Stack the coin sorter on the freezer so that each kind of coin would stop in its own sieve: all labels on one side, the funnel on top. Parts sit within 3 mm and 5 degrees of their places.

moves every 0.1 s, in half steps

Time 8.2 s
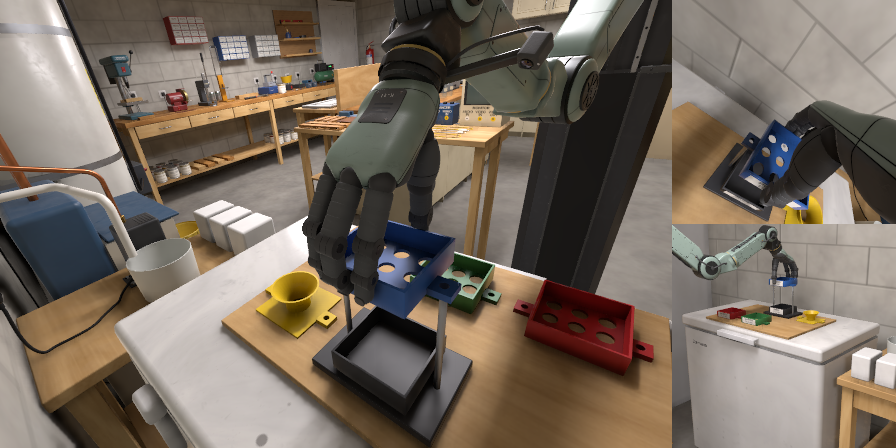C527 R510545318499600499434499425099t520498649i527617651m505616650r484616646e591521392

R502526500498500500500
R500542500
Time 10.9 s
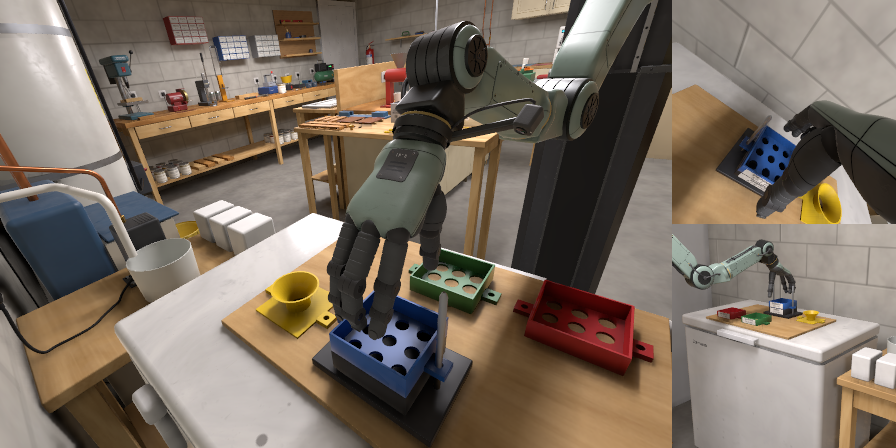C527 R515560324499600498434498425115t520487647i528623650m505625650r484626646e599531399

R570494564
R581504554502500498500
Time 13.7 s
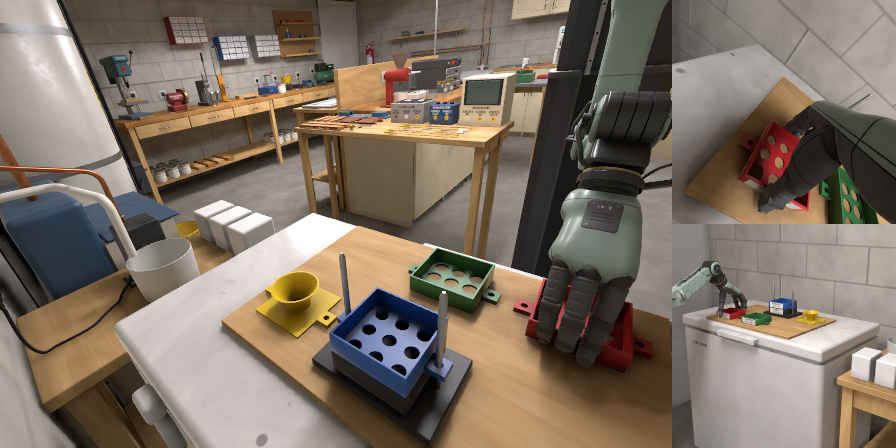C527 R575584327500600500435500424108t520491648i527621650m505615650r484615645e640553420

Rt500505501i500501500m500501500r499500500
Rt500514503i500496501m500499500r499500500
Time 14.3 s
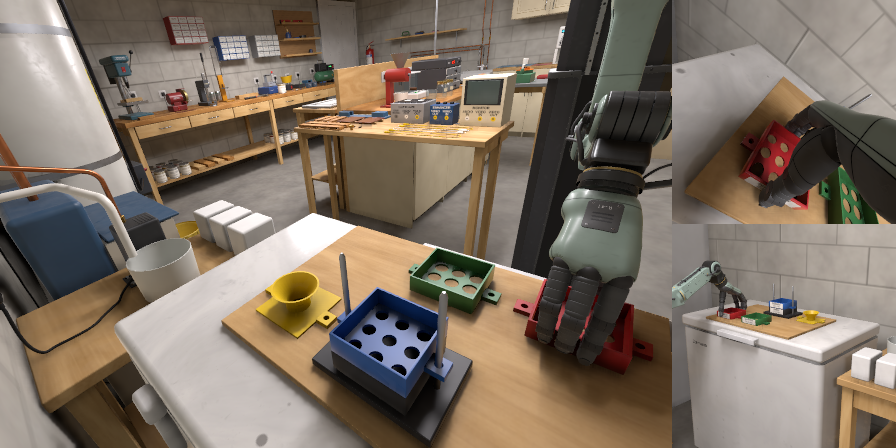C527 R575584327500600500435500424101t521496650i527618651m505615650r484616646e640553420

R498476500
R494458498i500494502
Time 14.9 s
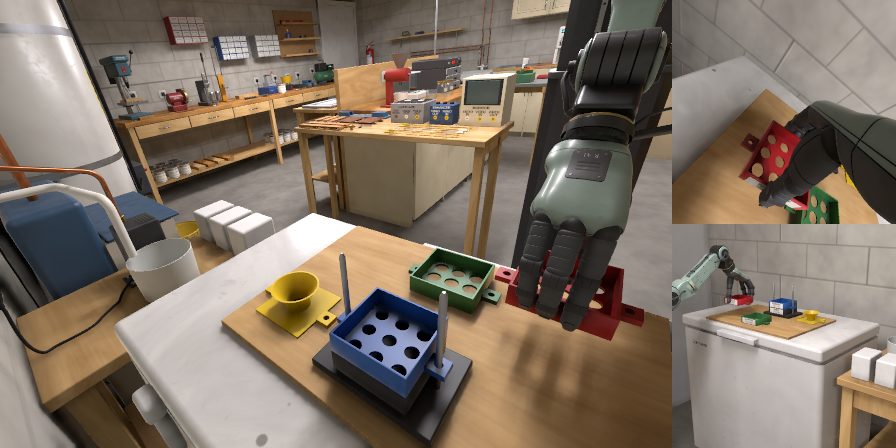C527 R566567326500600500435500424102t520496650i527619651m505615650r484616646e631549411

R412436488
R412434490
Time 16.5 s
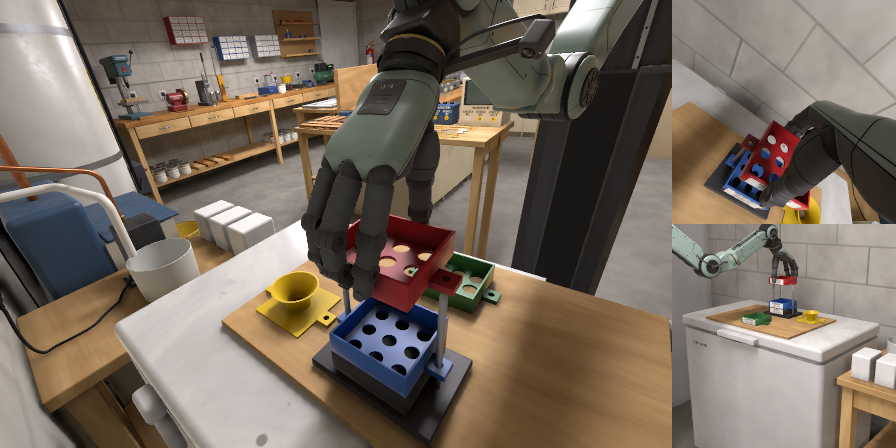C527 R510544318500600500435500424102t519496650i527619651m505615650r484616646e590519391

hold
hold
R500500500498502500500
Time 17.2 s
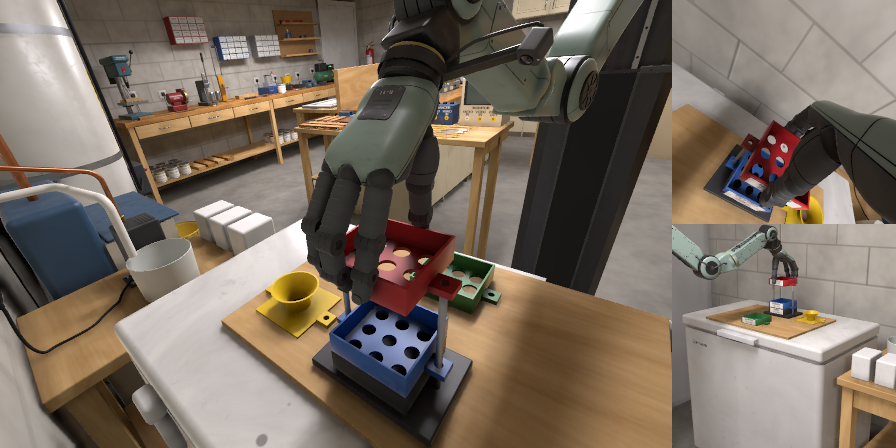C527 R510545318500600498434498425102t519496650i527619651m505615650r484616646e591521392

R502520500
R500528500
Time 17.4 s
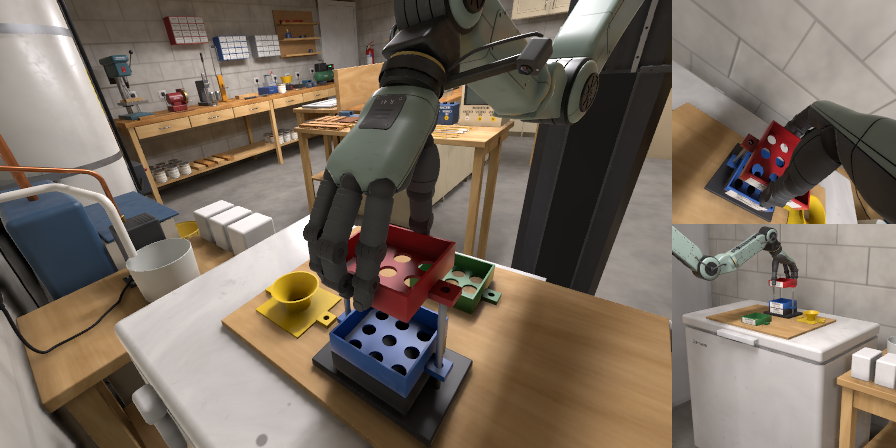C527 R510547318500600498433499425102t519496649i527619651m505615650r484616646e591521392

R500538500
R500552500
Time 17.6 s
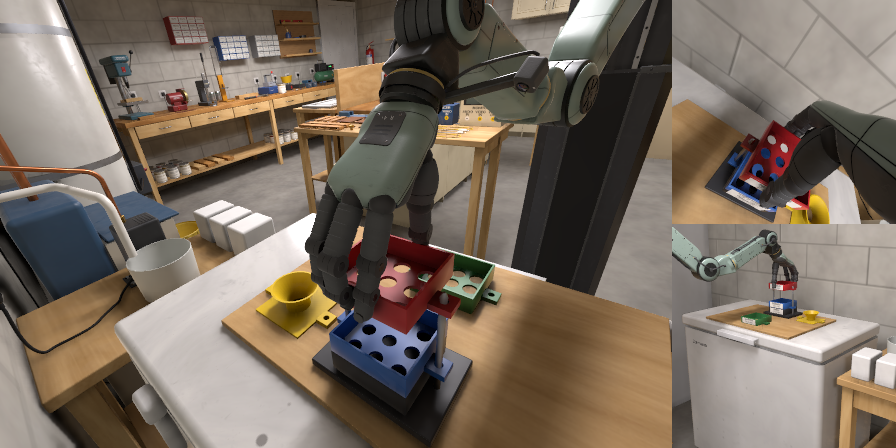C527 R510550318500600498433499425102t519496649i527619651m505615650r484616646e592523393

R500562500
R500556500
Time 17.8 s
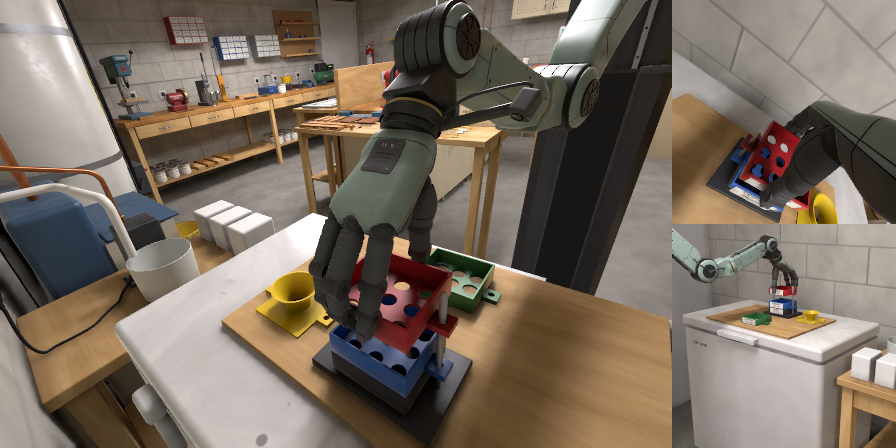C527 R510558318500600498433499425102t519496649i527619651m505615650r484616646e593524394

R500542500
R502530500
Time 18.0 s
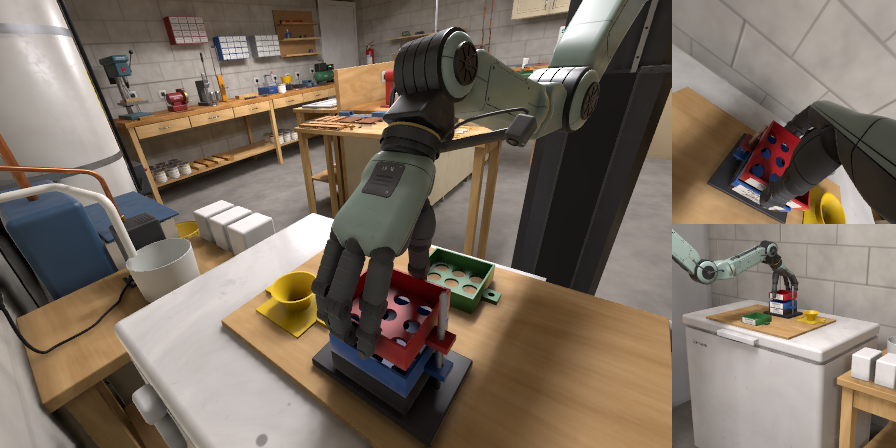C527 R510563318500600498433499425102t519496649i527619651m505615650r484616646e594525394

R502518500
R500508500
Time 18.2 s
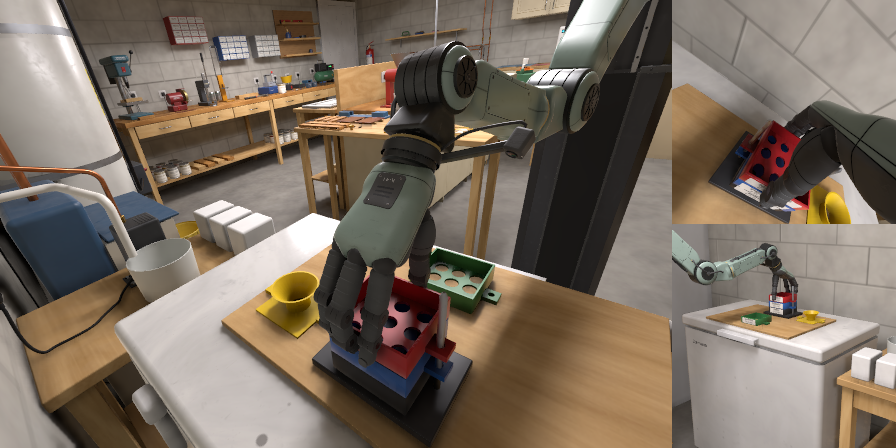C527 R510566318500600498433499425102t519496649i527619651m505615650r484616646e594526394

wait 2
R500500500t499513501i500494501m500494500r501496500
Rt500504501i500498501m500498500r500499500
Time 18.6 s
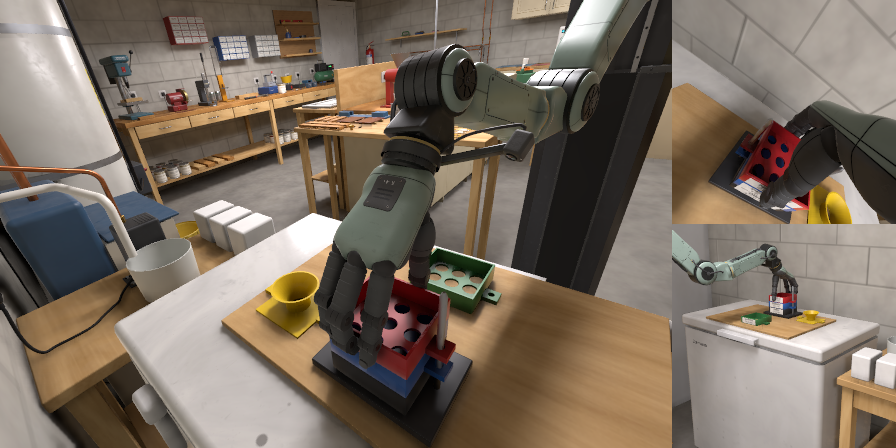C527 R510566318500600498433499425102t519496649i527618651m505615650r484615646e594526394

R500496500t500500501i500501500m500501500r500501500
R502482502t500500501i500502500
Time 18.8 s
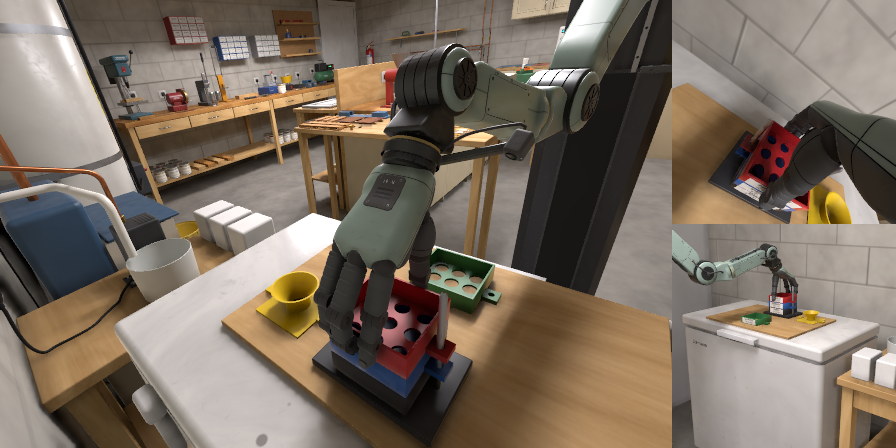C527 R510565318500600498433499425106t519493649i527620651m505616650r484616645e594526394

R504466504t500501501i500501500m500501500r500501500
R514454518t500501500m500501500r500501500
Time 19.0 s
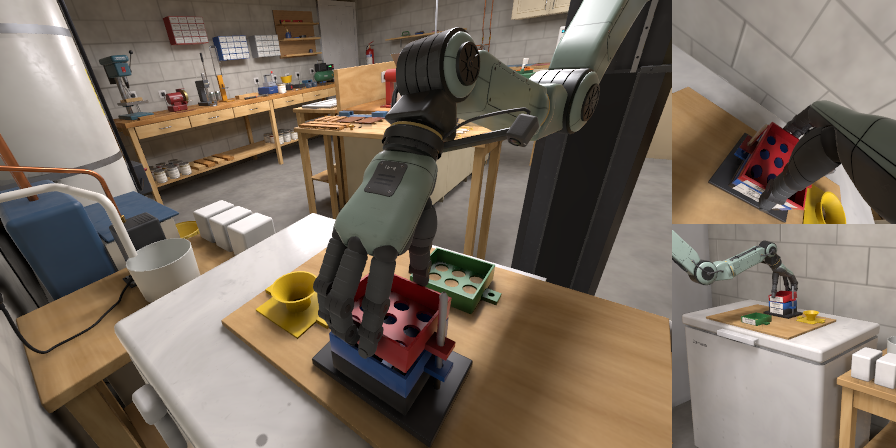C527 R511561318500600498433498425105t519494649i527620651m505617650r484617645e594526394

R529448535t500499500i500501500m500503500r500503500
R549462557t500495499i500502499m500506500r500504500
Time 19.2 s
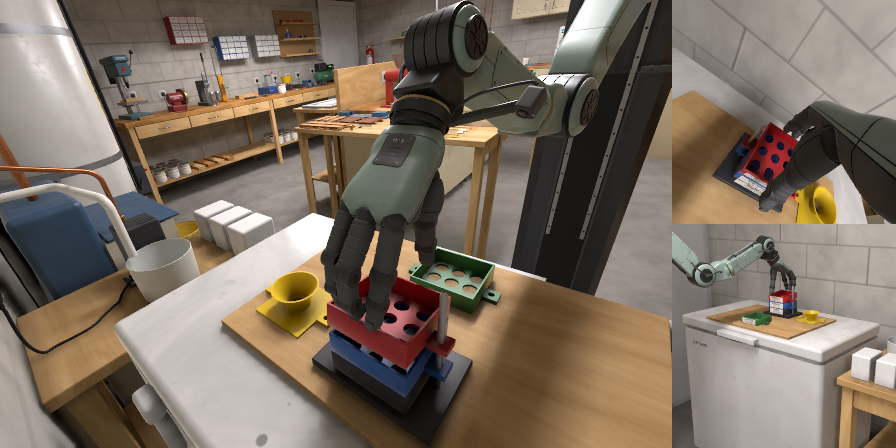C527 R513556321499600498433498425109t519493649i527622650m505621650r484619645e596528396

R564478573t500495498i500502499m500506500r500507500
R568490576502498498500t500495499m500505500
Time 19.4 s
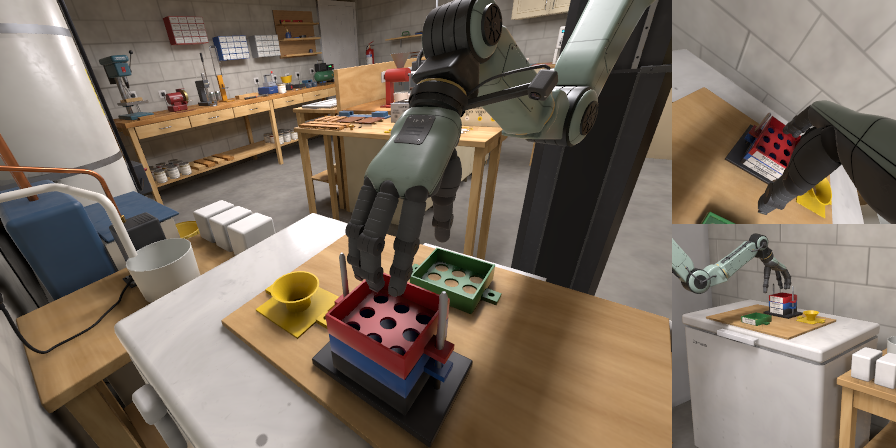C527 R521553331499600497433497425113t519490648i527618651m505626650r484624645e601533401

R568502574504498498500i500507498
R564524573504498498500
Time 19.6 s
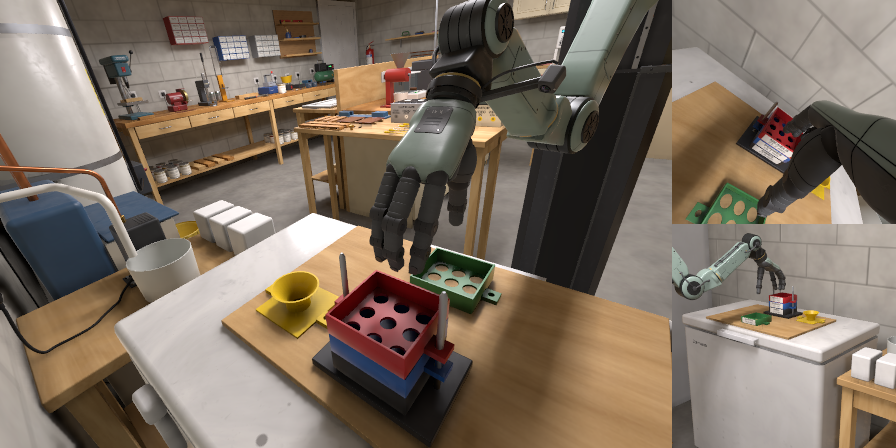C527 R529554340499600498434498425115t519488647i527622650m505626650r484626645e606539406

R560542569m500499500
R553558561
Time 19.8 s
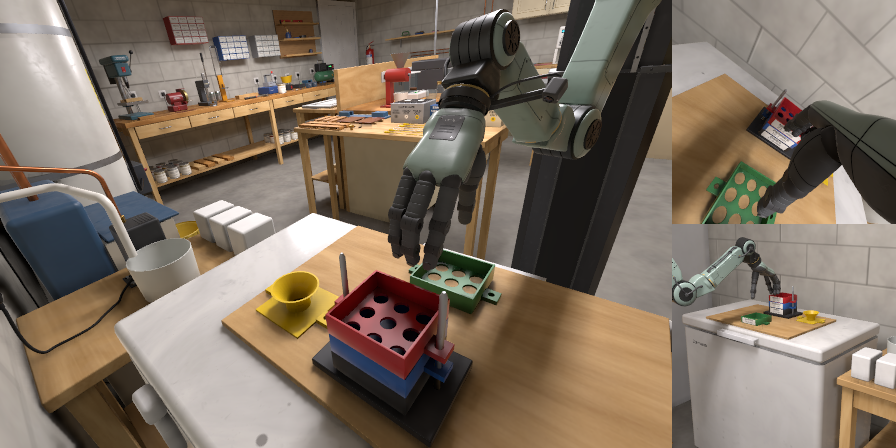C527 R535559347499600499434498425115t519487647i527625649m505626650r484626645e613544412

R545570551
R533568537504498498500
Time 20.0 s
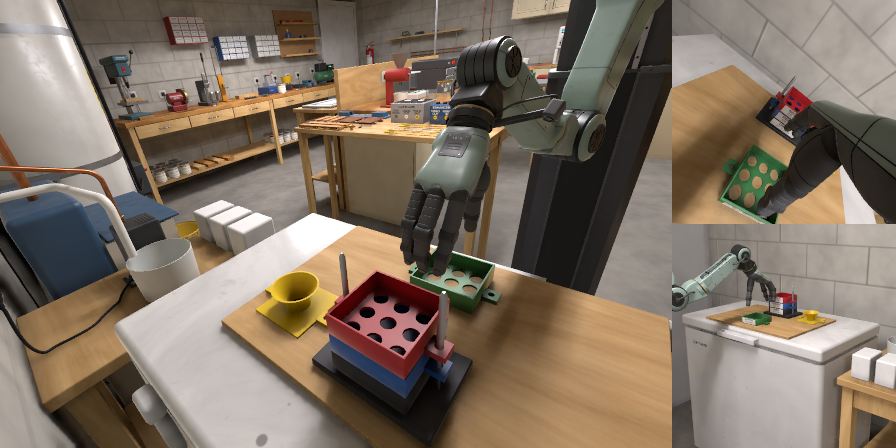C527 R539567352499600499434499425115t519487647i527625649m505626650r484626645e620548417

R523556525
R514538518
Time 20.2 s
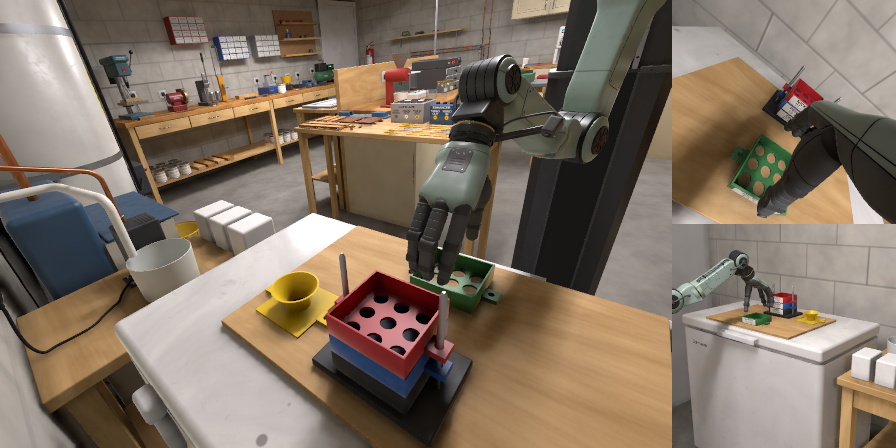C527 R542573355500600500435500424115t519487647i527625649m505626650r484626645e625550420

R510524512
R506510506
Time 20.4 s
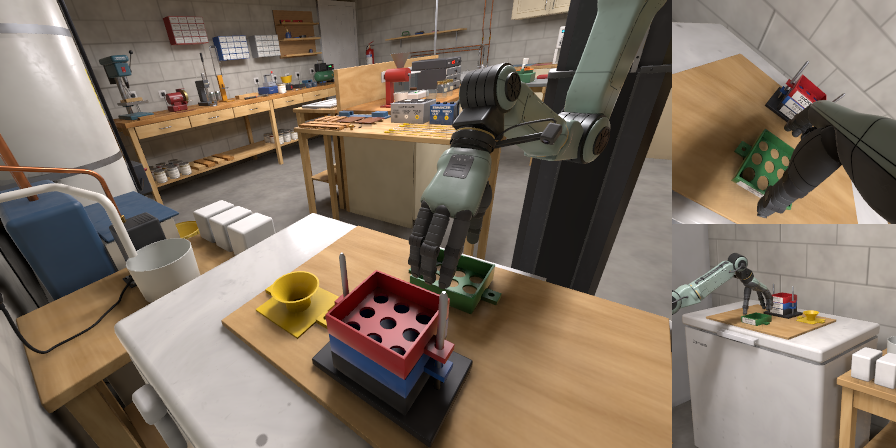C527 R542575356500600500435500424115t519487647i527625649m505626650r484626645e627550422

hold
hold
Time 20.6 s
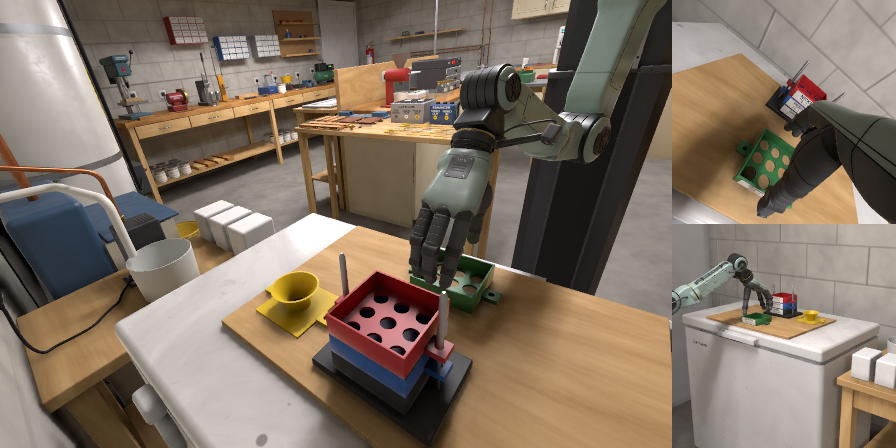C527 R543575356500600500435500424115t519487647i527625649m505626650r484626645e627550422

hold
R500512500
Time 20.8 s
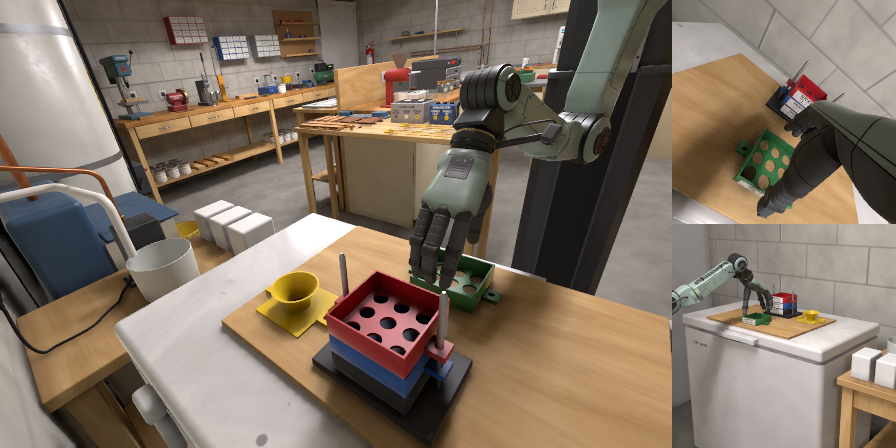C527 R542575356500600500435500424115t519487647i527625649m505626650r484626645e627550422

R500526500
R500534500
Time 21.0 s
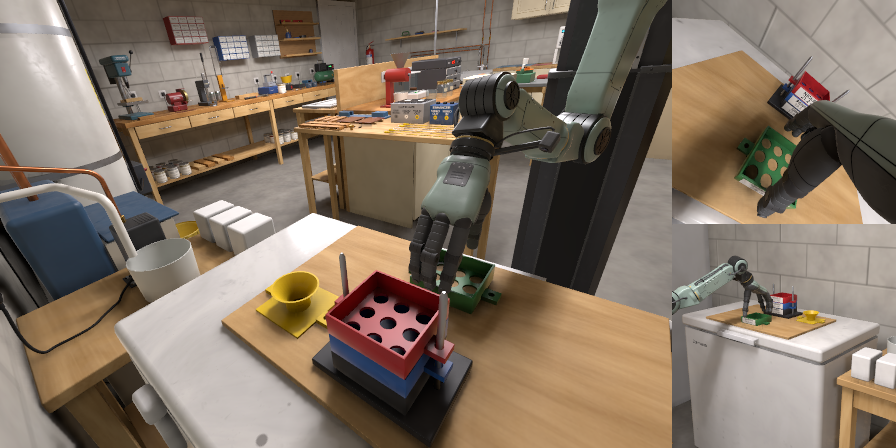C527 R542578356500600500435500424115t519487647i527625649m505626650r484626645e628551422

R500538500t500506501i500498500m500498500r500498500
R500530500t500509501i500495501m500495500r500495500
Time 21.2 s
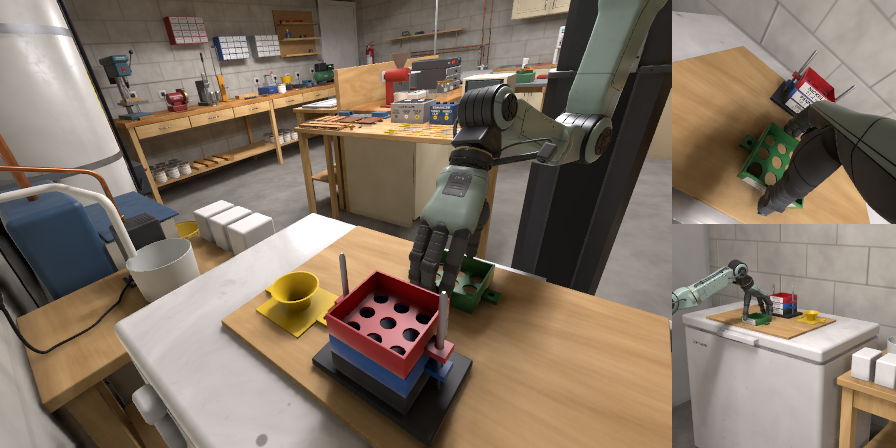C527 R543583356500600501435501424113t519491648i527623650m505624650r484625645e629551423

R500518500i500495501m500495500r500495500
R500508500i500494500m500495500r500495500
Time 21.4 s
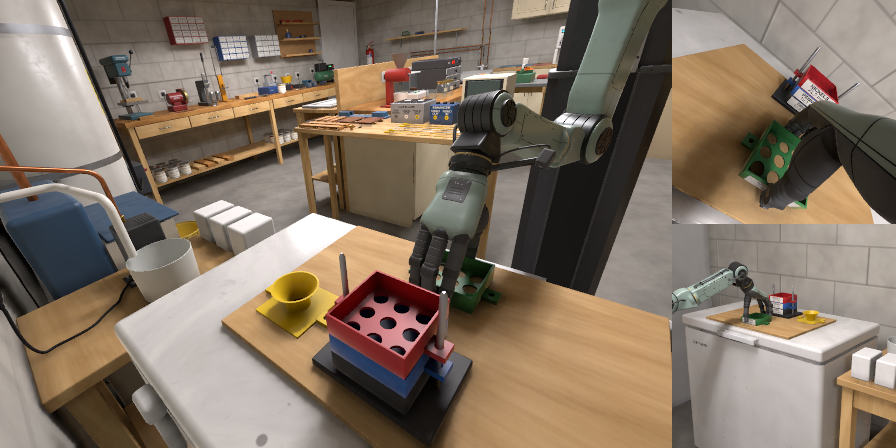C527 R542584356500600500435500424105t519496648i527620650m505621650r484621645e629551423

Rt500501500i500495500m500495500r500495500
Rt500505501i500500501m500499500r500495500
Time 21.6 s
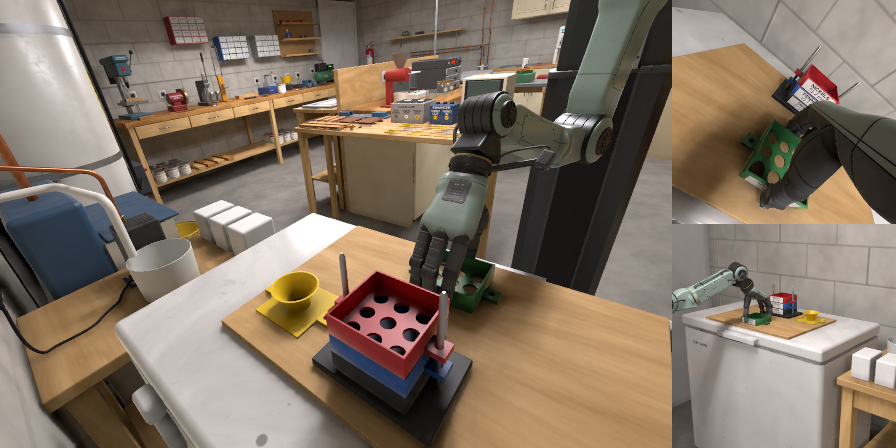C527 R542584356500600500435500424103t519496648i527617650m505618650r484618645e630551423

Rt501512501i500498501m500499500
Rt501520502i500492502m500497501r500497500
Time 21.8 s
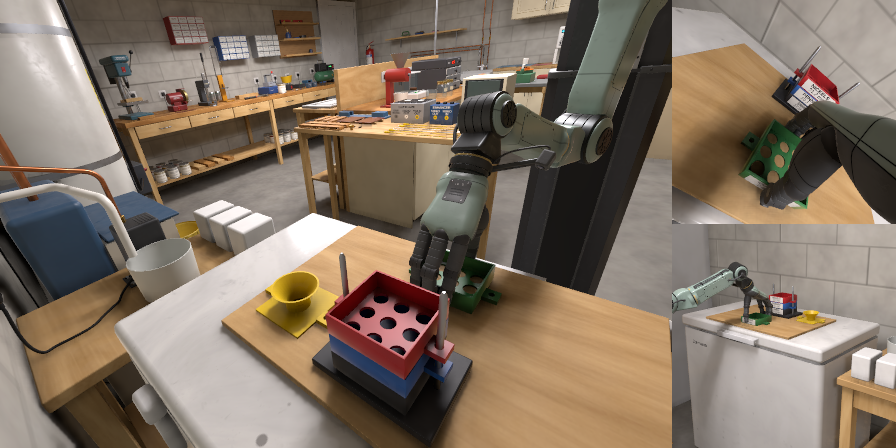C527 R543584356500600500435500424101t520498649i527619650m505618650r484617645e630551423

Rt500522501i500487502m500496500r500496501
R500498500m500495500
R500492500t500522501i500487502m500494500
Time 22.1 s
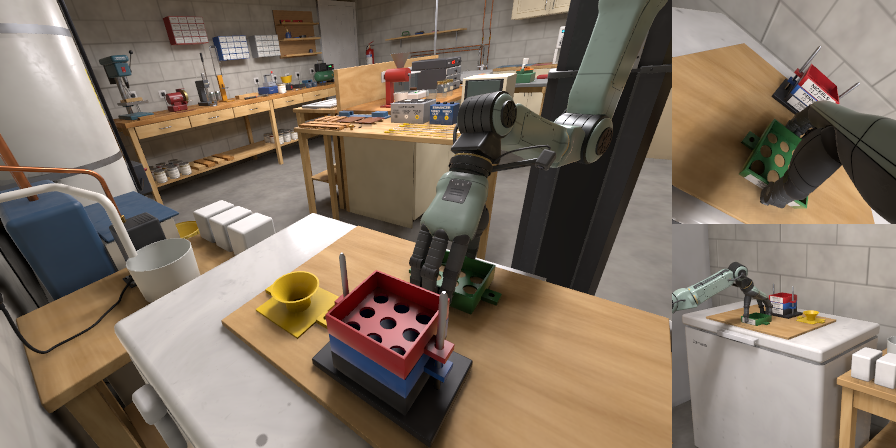C527 R543584356500600500435500424099t520499649i527618651m505617650r484617645e630551423

R498476498
R496458494
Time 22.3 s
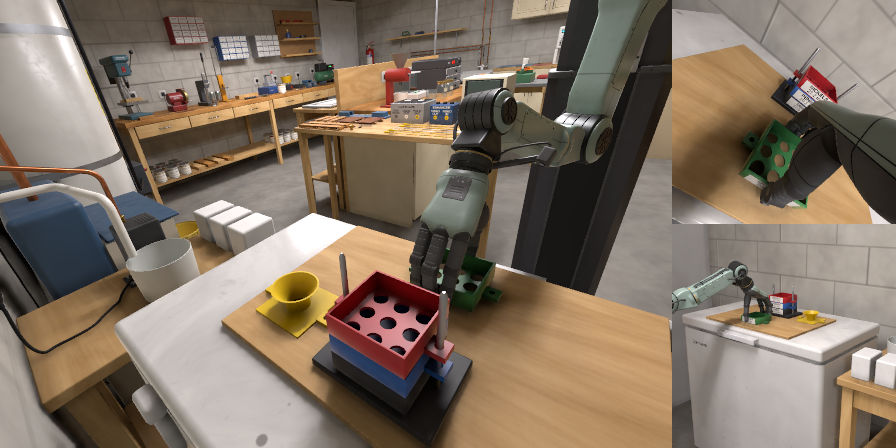C527 R542582356500600500435500424099t520499649i527617651m505617650r484617646e629551423

R486436482
R473420469
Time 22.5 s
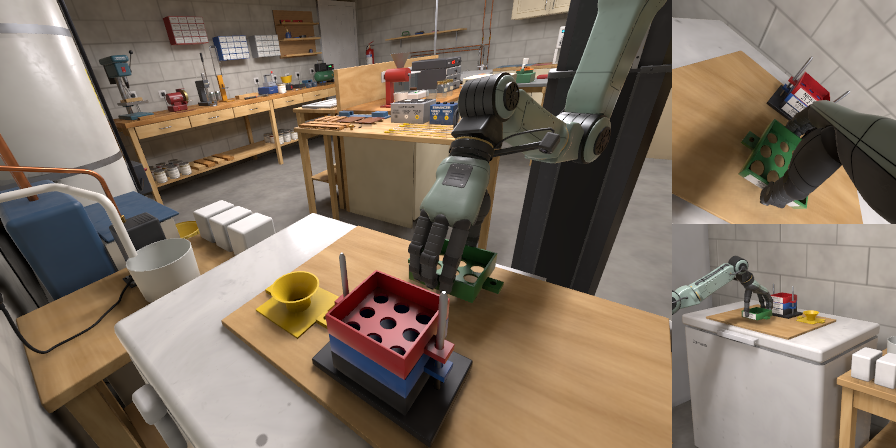C527 R541575354500600500435500424099t520499649i527617651m505617650r484617646e626550421

R459416455
R451422445
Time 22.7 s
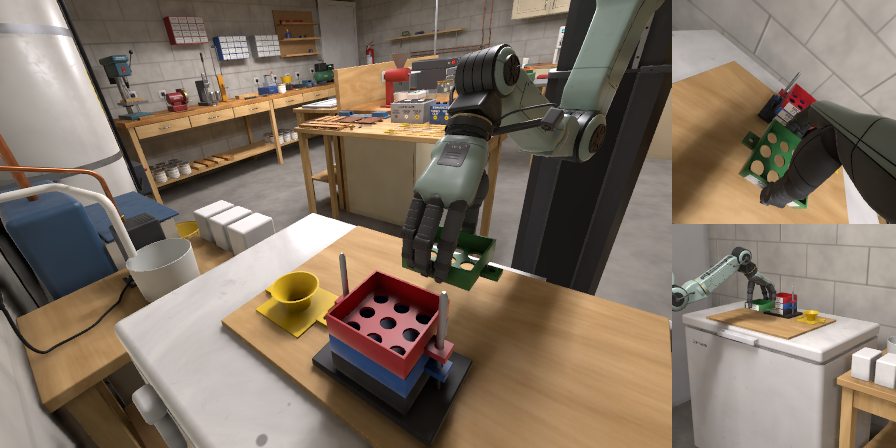C527 R538568351500600500435500424099t520499649i527617651m505617650r484617646e618547416

R449424441t499522500
R449424441
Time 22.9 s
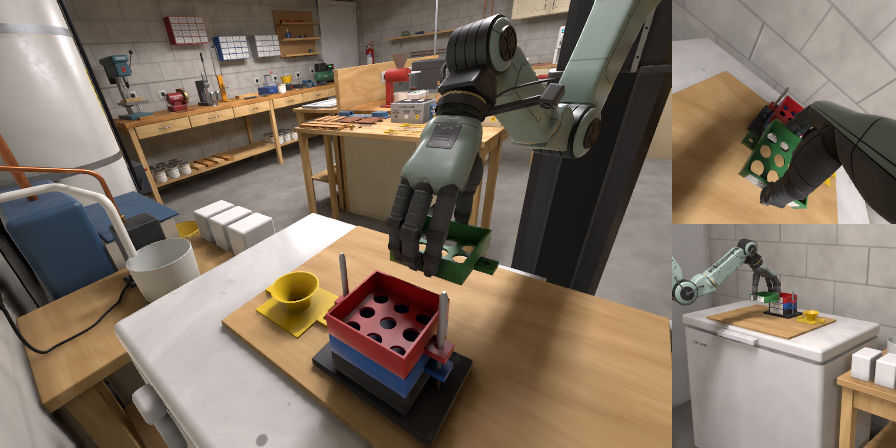C527 R531558343500600501435501424099t520499649i527617651m505617650r484617646e610542409

R449424441
R449424441498500500500
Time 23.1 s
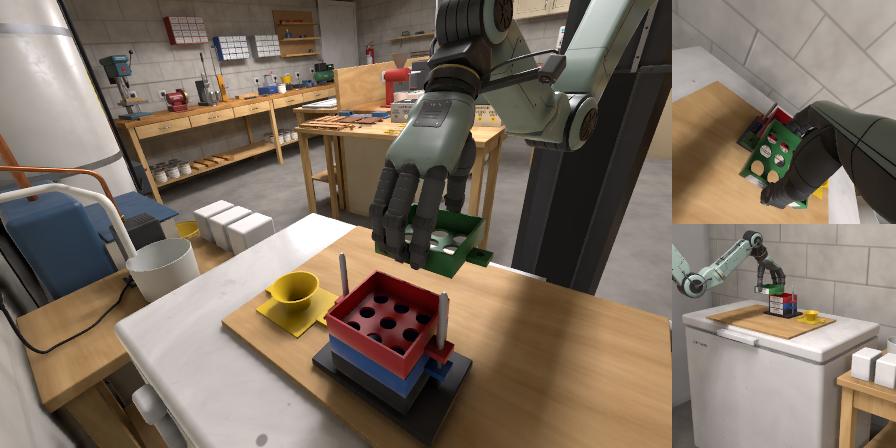C527 R525549336500600501435501424099t520499648i527617651m505617650r484617646e603535403

R447438439
R444456437
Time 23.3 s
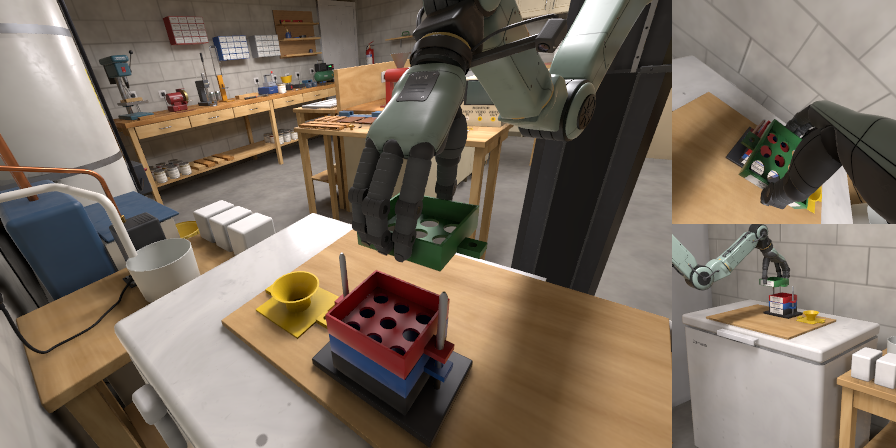C527 R520542329501600501435501424099t520499648i527617651m505617650r484617646e596528398

R449480439
R457502449
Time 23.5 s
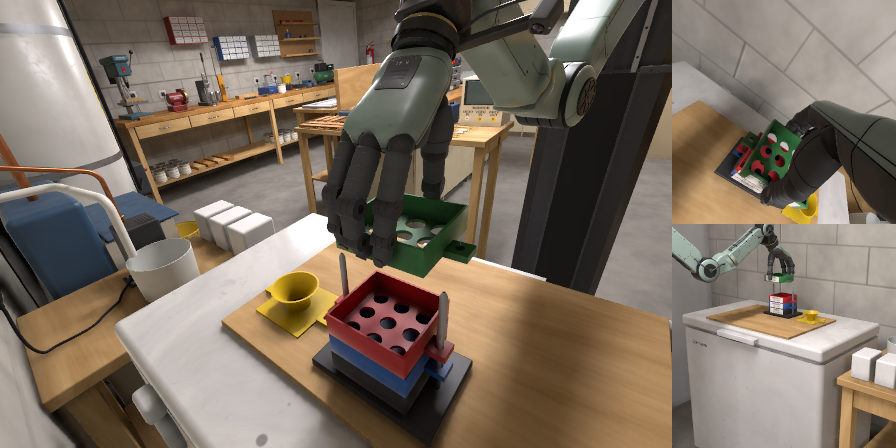C527 R514539323501600501435501424099t520499648i527617651m505617650r484617646e591522393

R473516469
R488520486
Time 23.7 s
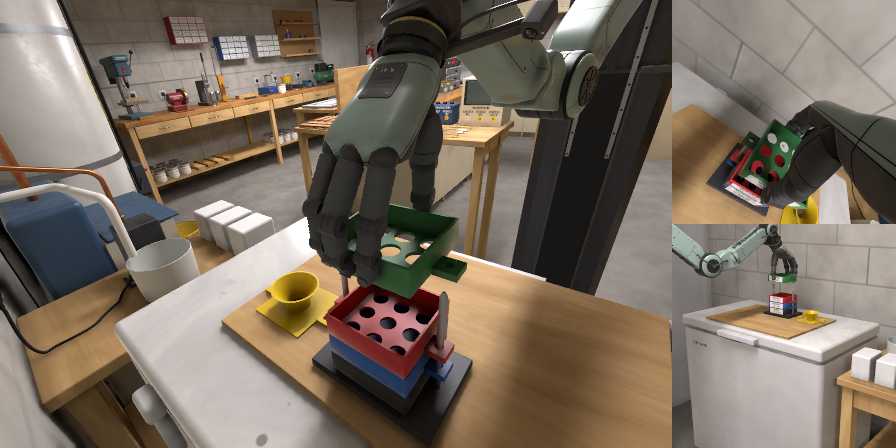C527 R510541318501600501435501424099t520499648i527617651m505617650r484617646e589518391

R498518498
R500510502
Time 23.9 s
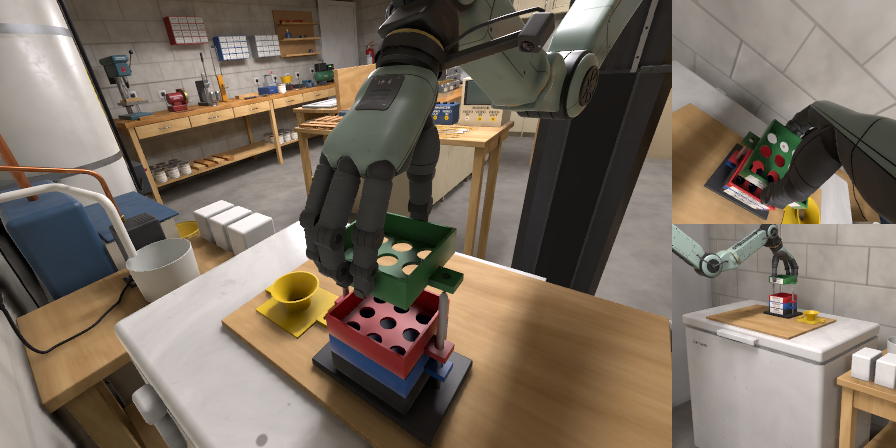C527 R510543318501600500435501424099t520499648i527617651m505617650r484617646e589519391

hold
hold
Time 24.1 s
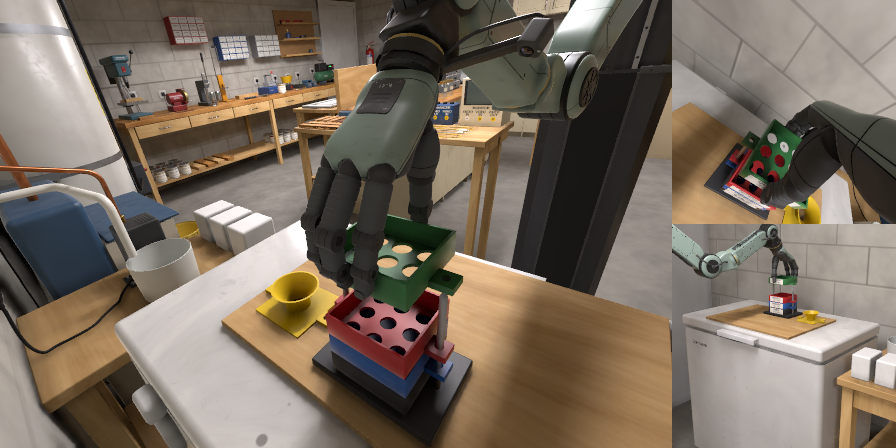C527 R510543318500600500435500424099t520499648i527617651m505617650r484617646e590519391

hold
R500508502500500502500
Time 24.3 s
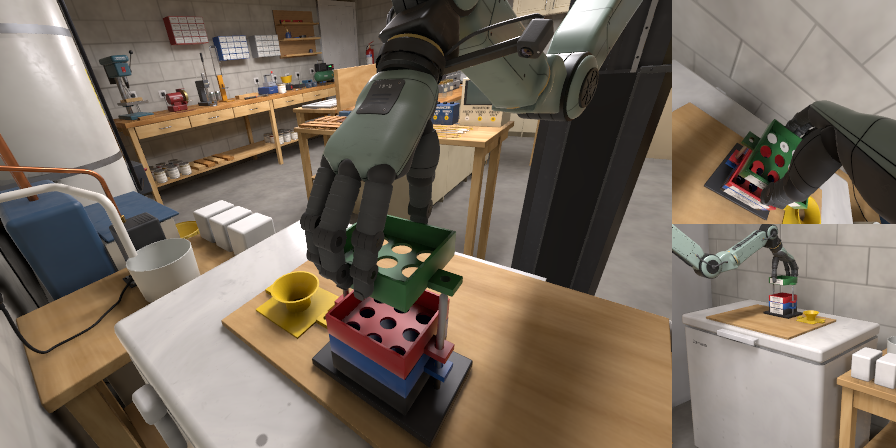C527 R510544318500600500435500424099t520499648i527617651m505617650r484617646e590519391

R502516502
R502520502
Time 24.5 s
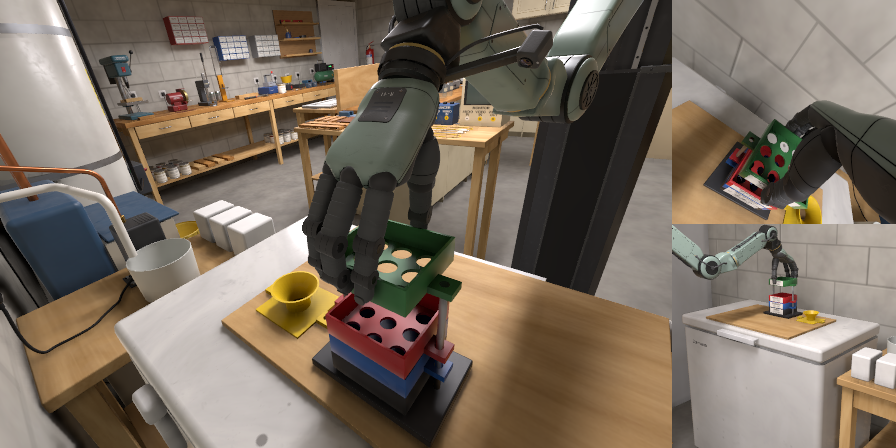C527 R510546318499600500435500424099t520499648i527617651m505617650r484617646e590520391

R500520500
R500528500
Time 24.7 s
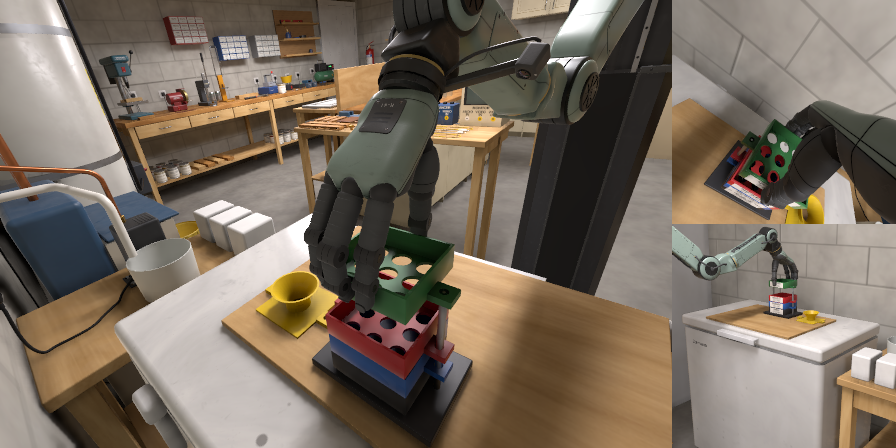C527 R510548318500600500435500424099t520499648i527617651m505617650r484617646e591521392

R500536500
R500540500t498522501i500489501r501497500
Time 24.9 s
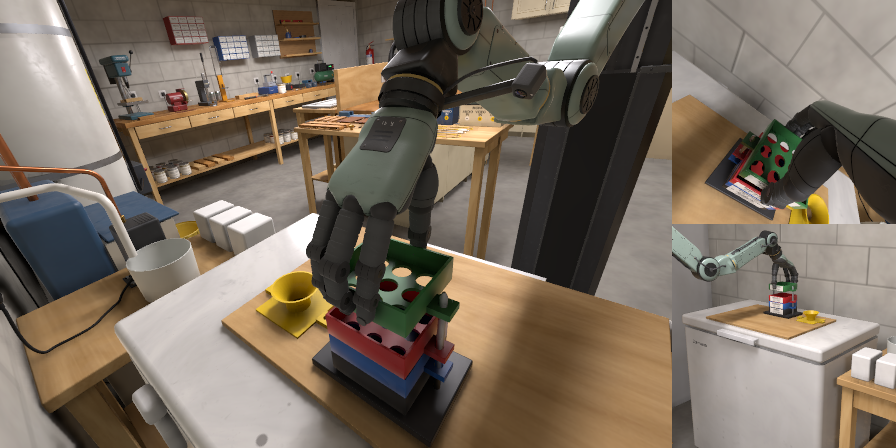C527 R510552318500600500435500424099t520499648i527617651m505617650r484617646e592522392

R500540500
R500532500
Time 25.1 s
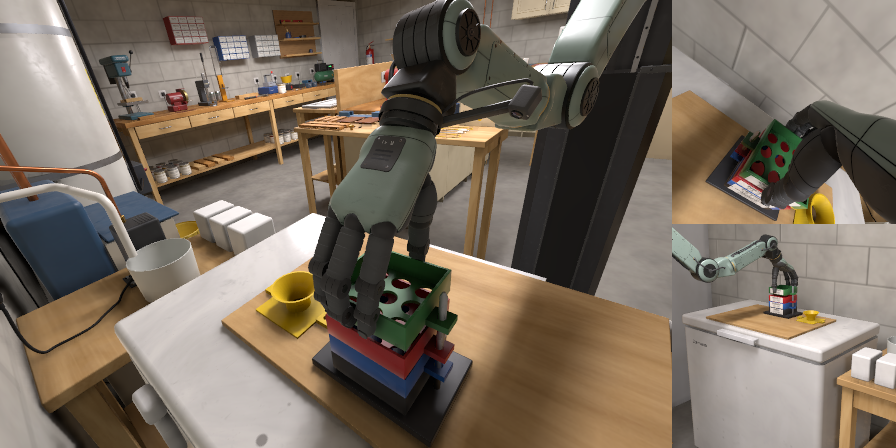C527 R510557318500600500435500424099t518499648i527617650m505617650r484617645e593523393

R500520500
R500508500
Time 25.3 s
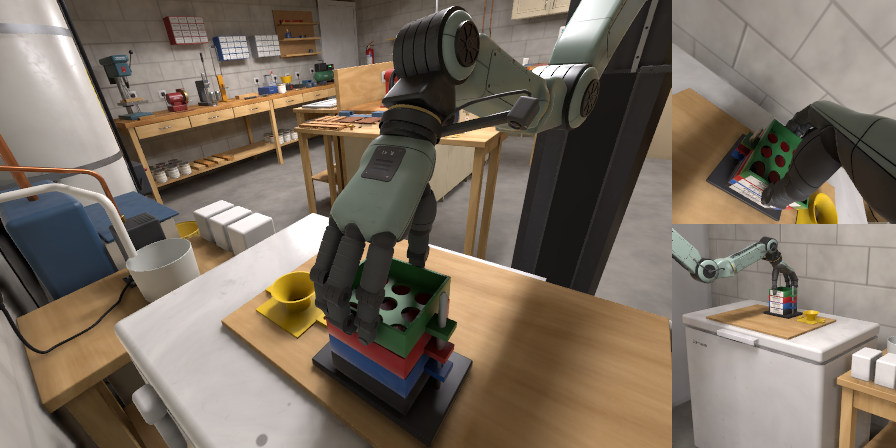C527 R510559318500600500435500424099t518499648i527617650m505617650r484617645e593524393

hold
Rt501523501r500496501
hold
Rt501517501i500493501m500496500r500497500
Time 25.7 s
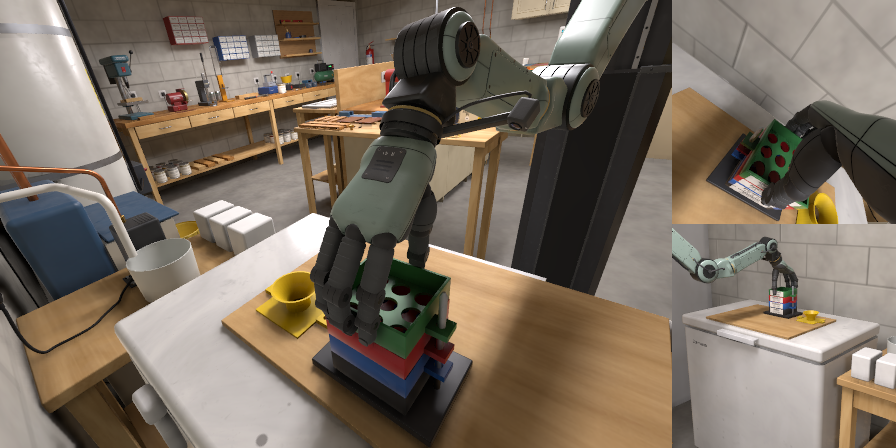C527 R510559318499600500435500424101t519498648i527618650m505618650r484617645e593524393

Rt500506501i500497501m500499500r500499500
Rt499500500i500500501m500501500r500501500
Rt500499500i500501500
Rm500501500r500501500
Rt500499500m500501500r500501500
Rt500498500i500502500m500503500r500503500
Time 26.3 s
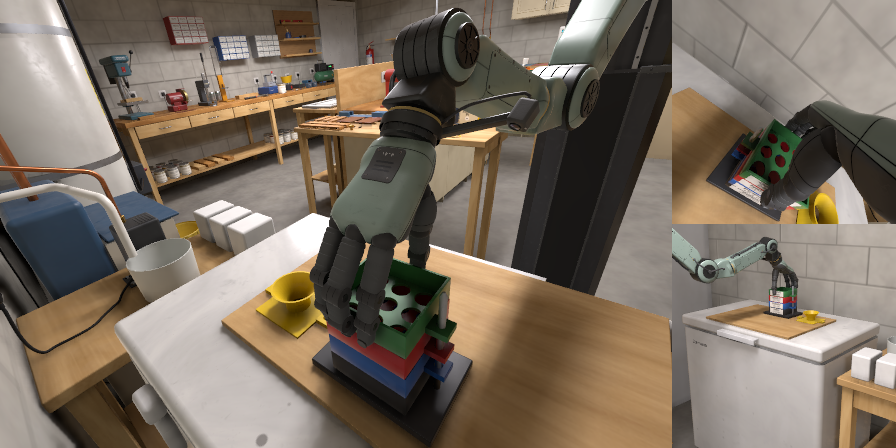C527 R510559318500600500435500424104t518496648i527619650m505619650r484619645e593524393

Rt500494500i500504500m500504500r500504500
Rm500503500r500502500
